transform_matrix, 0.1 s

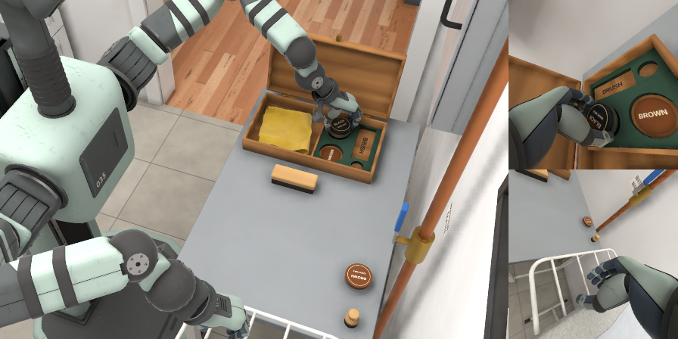R 459 -233 174, -18 -10 -98, 86 47 -21, 30, tips 13 18 105, 17 61 106, 3 61 105, -11 61 102. L 529 407 46, -3 3 -100, -85 -52 1, 50, tips 12 -7 105, 17 -70 105, 4 -70 105, -11 -64 102. Base. Camera 632 -554 1049, -20 59 -78, 94 34 1
right matrix: -0.476 0.860 -0.183 0.459 0.880 0.466 -0.097 -0.233 0.001 -0.207 -0.978 0.174; gripper: 0.030; thumb: 0.013 0.018 0.105; index: 0.017 0.061 0.106; middle: 0.003 0.061 0.105; ring: -0.011 0.061 0.102
left matrix: 0.518 -0.855 -0.029 0.529 -0.854 -0.519 0.029 0.407 -0.040 0.010 -0.999 0.046; gripper: 0.050; thumb: 0.012 -0.007 0.105; index: 0.017 -0.070 0.105; middle: 0.004 -0.070 0.105; ring: -0.011 -0.064 0.102
base: 0.000 0.000 0.000

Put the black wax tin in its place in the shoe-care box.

right matrix: -0.476 0.860 -0.183 0.459 0.880 0.466 -0.097 -0.233 0.002 -0.207 -0.978 0.174; gripper: 0.031; thumb: 0.013 0.017 0.105; index: 0.018 0.062 0.105; ring: -0.011 0.061 0.103
left matrix: 0.519 -0.854 -0.032 0.528 -0.854 -0.519 0.030 0.407 -0.042 0.011 -0.999 0.038; gripper: 0.036; thumb: 0.013 -0.025 0.103; index: 0.018 -0.059 0.104; middle: 0.003 -0.064 0.104; ring: -0.010 -0.063 0.102
